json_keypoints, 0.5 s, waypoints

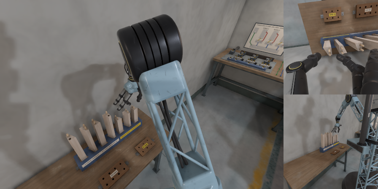R 693 167 296, -4 6 -100, -43 90 7, 47, tips 0 -42 176, 30 121 160, 0 28 178, -30 121 161. Base. Camera 25 193 908, 76 -10 -64, -13 -99 0
{"arm": {"points": [697.7, 160.0, 415.9, 707.5, 137.2, 293.8, 678.8, 197.5, 298.6], "thumb": [0.0, -42.4, 176.3], "index": [30.3, 120.9, 160.4], "middle": [0.0, 27.9, 178.2], "ring": [-30.3, 120.7, 160.6]}, "base": [0.0, 0.0, 0.000]}

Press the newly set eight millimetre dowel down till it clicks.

{"arm": {"points": [697.7, 160.1, 415.9, 703.5, 145.5, 294.5, 682.8, 189.2, 297.9], "thumb": [0.0, -31.7, 176.4], "index": [30.3, 124.3, 157.1], "middle": [0.0, 18.7, 178.2], "ring": [-30.3, 124.9, 156.6]}, "base": [0.1, 0.0, 0.000]}
